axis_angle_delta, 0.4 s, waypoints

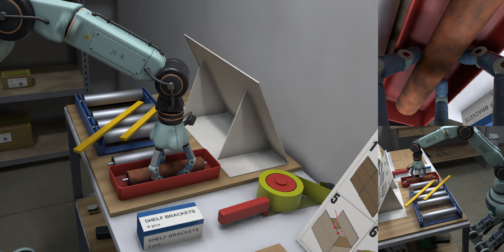R 498 -237 42, 0 0 -100, 0 -100 0, 49, tips 0 -35 145, 26 17 144, -26 16 144. Base. Camera 182 -938 596, 41 78 -48, 90 -43 7

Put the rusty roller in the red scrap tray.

position: 0.0 0.0 0.1; rotation: -0.88 -0.48 0.08 0.1; gripper: 5.6; thumb: 0.0 0.0 0.1; index: 0.6 0.1 0.2; middle: -0.6 0.1 0.2
base: 0.0 0.0 0.0
